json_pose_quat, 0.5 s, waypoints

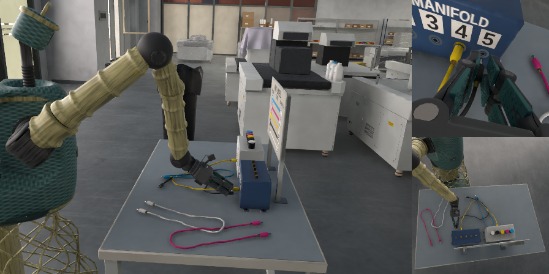R 782 -224 73, 79 -30 -53, -36 -93 0, 14. Base. Camera 265 -1497 726, 30 91 -30, 95 -30 3
{"arm": {"position": [0.782, -0.224, 0.073], "rotation": [0.087, 0.861, -0.159, 0.475], "gripper": 0.014}, "base": [0.000, 0.000, 0.000]}

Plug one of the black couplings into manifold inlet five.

{"arm": {"position": [0.787, -0.226, 0.073], "rotation": [0.085, 0.864, -0.153, 0.472], "gripper": 0.000}}
